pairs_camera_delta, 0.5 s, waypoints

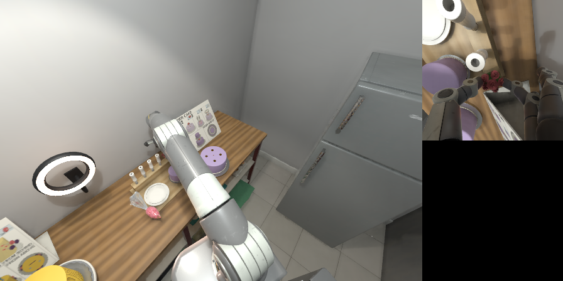R -303 86 1107, 0 71 70, -49 -61 62, 36, tips 0 -31 176, 30 100 174, 0 28 178, -30 100 174. Base. Camera 962, 0 -71 -70

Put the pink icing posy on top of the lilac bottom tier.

position x=+29 y=-46 z=-75 rotation rx=+0.0 ry=-3.7 rz=-3.4 grip=-15 thumb thumb_x=+0 thumb_y=+10 thumb_z=-3 index index_x=+0 index_y=-5 index_z=+2 middle middle_x=+0 middle_y=-15 middle_z=-4 ring ring_x=+0 ring_y=-5 ring_z=+2
